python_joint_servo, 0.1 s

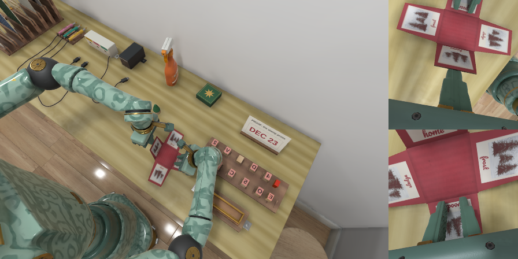R joints 61 34 -65 71 127 -94 124, 501 -155 893, -20 55 -81, 94 35 0, 20. L joints 98 1 -98 77 -115 100 -24, 463 -54 1015, -1 0 -100, -93 -35 1, 0. Torso joints 369. Base. Camera 337 -372 1734, 34 28 -90, 66 -75 1
right.servo_j([1.069, 0.598, -1.141, 1.231, 2.209, -1.646, 2.162])
right.gripper.move(0.020)
left.servo_j([1.711, 0.010, -1.715, 1.335, -2.014, 1.737, -0.426])
left.gripper.move(0.000)
torso.move(0.369)
base.move(0.000, 0.000, 0.000)

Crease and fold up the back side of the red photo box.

right.servo_j([1.063, 0.590, -1.146, 1.221, 2.195, -1.639, 2.158])
left.servo_j([1.690, 0.098, -1.726, 1.456, -2.038, 1.705, -0.376])
